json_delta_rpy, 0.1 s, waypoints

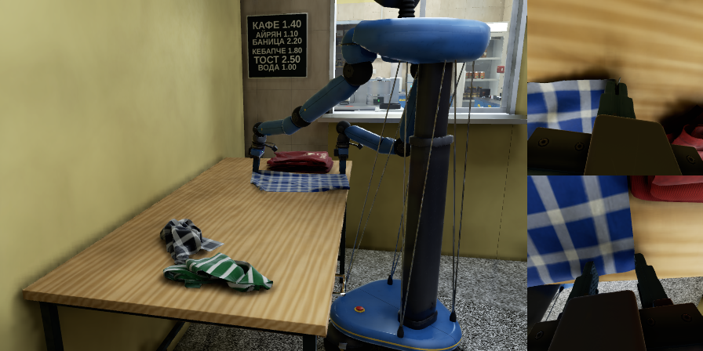R 433 -89 829, 0 0 -100, 74 -67 0, 48. L 737 250 834, 21 1 -98, 59 -80 12, 2. Base. Camera -1078 1521 1359, 78 -57 -25, -59 -81 -2

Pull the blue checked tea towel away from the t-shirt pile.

{"right": {"position": {"x": 2.5, "y": -2.2, "z": -15.0}, "rotation": {"roll": 0.5, "pitch": 0.1, "yaw": -1.8}}, "left": {"position": {"x": -0.4, "y": -0.5, "z": -0.7}, "grip": 0.00}, "base": {"forward": 0.1, "left": 0.6, "turn_left": 0.0}}
